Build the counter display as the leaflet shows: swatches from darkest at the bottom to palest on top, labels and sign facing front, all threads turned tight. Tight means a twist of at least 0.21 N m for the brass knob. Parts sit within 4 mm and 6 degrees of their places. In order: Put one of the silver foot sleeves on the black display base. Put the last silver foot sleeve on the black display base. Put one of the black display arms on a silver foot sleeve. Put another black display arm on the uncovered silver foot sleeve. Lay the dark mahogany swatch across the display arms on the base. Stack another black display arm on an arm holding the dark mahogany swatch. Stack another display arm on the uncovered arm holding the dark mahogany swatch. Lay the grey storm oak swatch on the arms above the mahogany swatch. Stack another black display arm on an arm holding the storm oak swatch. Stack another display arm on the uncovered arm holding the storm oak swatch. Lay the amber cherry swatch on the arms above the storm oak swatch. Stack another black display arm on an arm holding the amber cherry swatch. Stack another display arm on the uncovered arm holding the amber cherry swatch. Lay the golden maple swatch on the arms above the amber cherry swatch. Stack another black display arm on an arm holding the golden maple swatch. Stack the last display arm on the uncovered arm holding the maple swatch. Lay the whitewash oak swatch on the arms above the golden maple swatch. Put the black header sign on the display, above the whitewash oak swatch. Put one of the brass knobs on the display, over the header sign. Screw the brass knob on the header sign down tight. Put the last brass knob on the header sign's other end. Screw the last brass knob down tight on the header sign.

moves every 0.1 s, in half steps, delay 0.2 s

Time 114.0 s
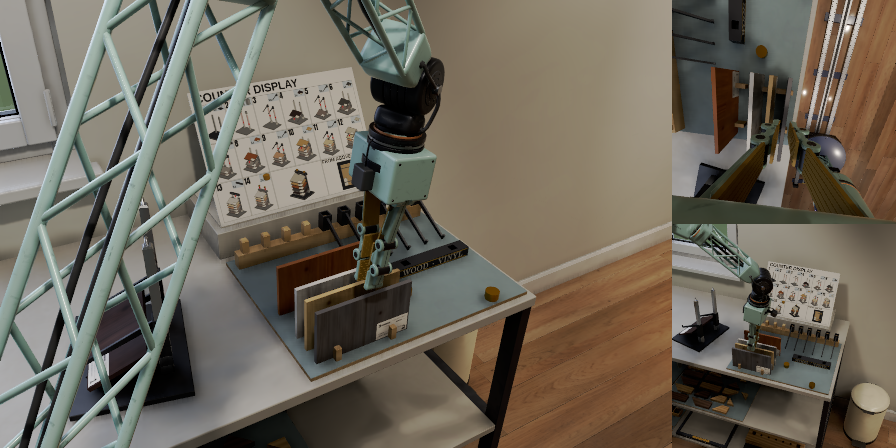C532 R519662467489599493551500414018e484504392

hold
hold
hold
R497518500
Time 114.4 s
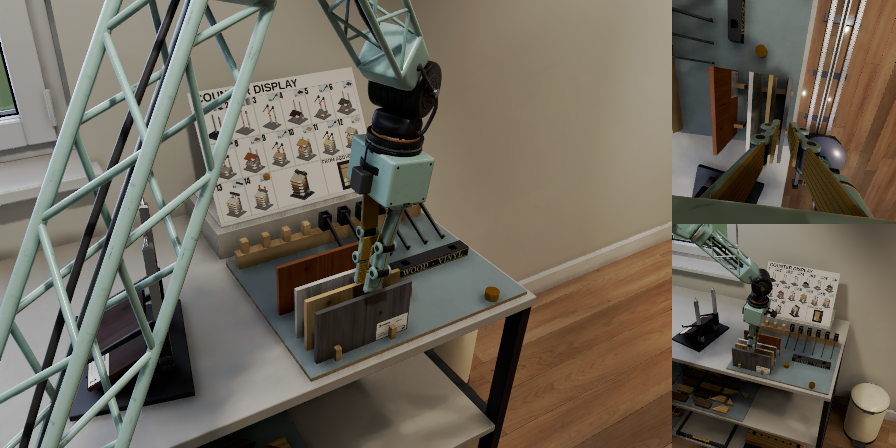C532 R519663467489599494551500414018e484504392

R496538499
R495550496
R495546496
R497536498
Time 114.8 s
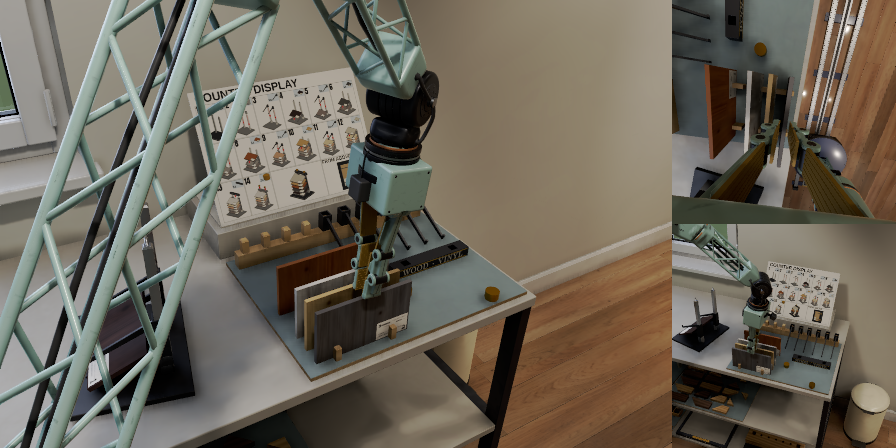C532 R518668467489599494551500414018e484505394

R498526499
R498514499
hold
hold
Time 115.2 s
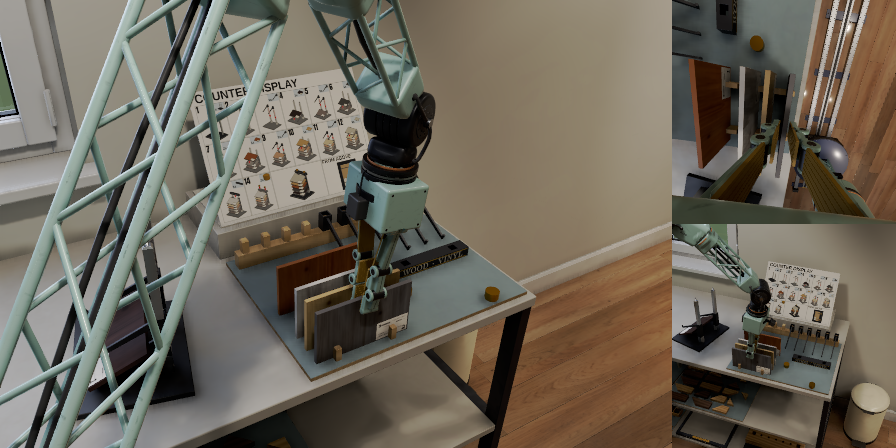C532 R518675466489599494551500414018e486508397

R500500500501500498482
R500500500
hold
hold
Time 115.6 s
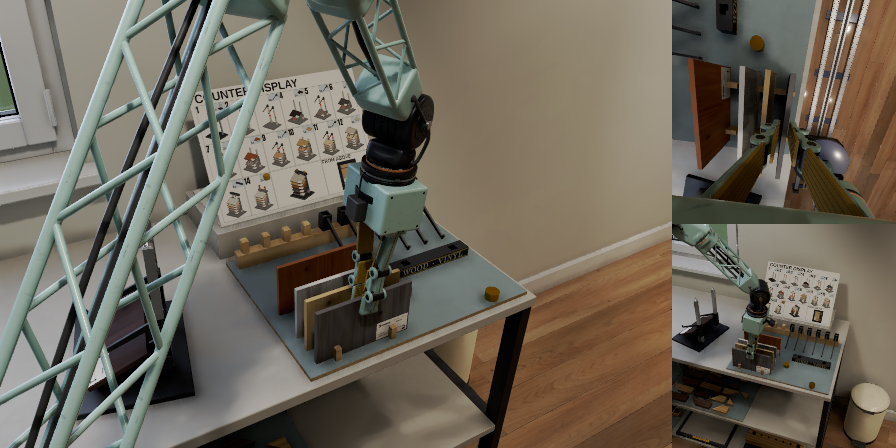C532 R518675466490599494551500414017e486508398

hold
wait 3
R500478500
R500456500
R498430499
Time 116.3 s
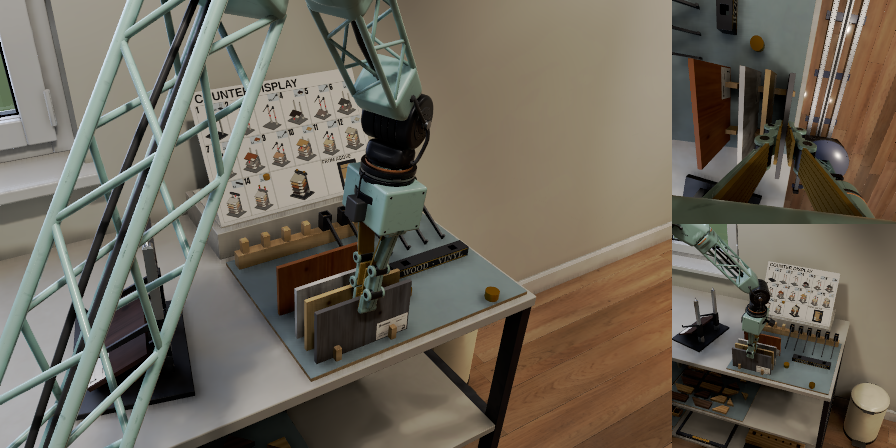C532 R518675466490599494551500414008e486508397

R494418501
R483404499499500502500
R468398503
R450398502
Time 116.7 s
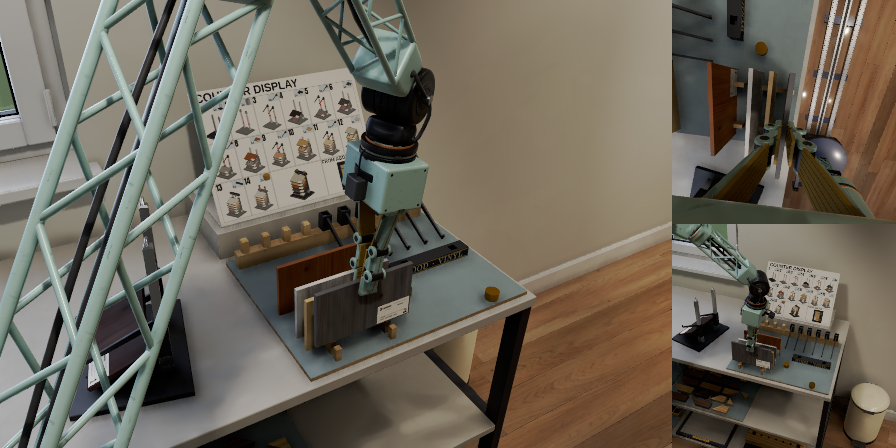C532 R517663466490599495551500414008e482503391

R438404502499502502500
R435420502491512505500
R439436503483522509500
R445452505476528512500
